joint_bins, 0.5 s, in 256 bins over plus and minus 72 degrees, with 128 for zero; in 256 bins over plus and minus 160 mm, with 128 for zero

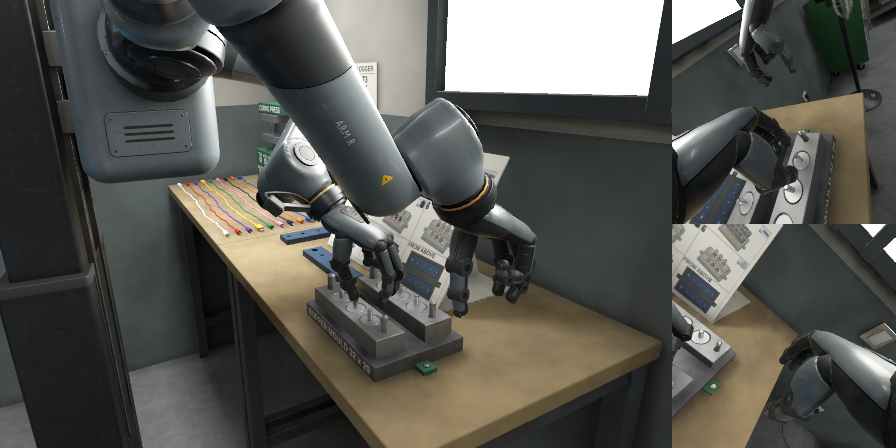R joints 75 120 -124 141 16 -22 72, 401 -342 148, -1 -1 -100, 98 18 -1, 60, tips 16 8 124, 27 85 124, 6 85 125, -13 40 66. L joints 80 19 -111 120 12 -64 107, 319 -179 95, 5 -9 -99, -74 66 -10, 29, tips 17 -24 123, 26 -71 125, 6 -68 124, -13 -42 61. Torso joints 711. Base. Camera 56 -765 409, 33 89 -30, 94 -35 -3

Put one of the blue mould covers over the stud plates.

128 128 128 128 128 128 128 159 128 128 128 128 128 128 128 128 128 128 128 128 134 171 113 148 108 165 110 190 128 139 129 129 117 128 128 115 128 128 129 131 128 128 128 128
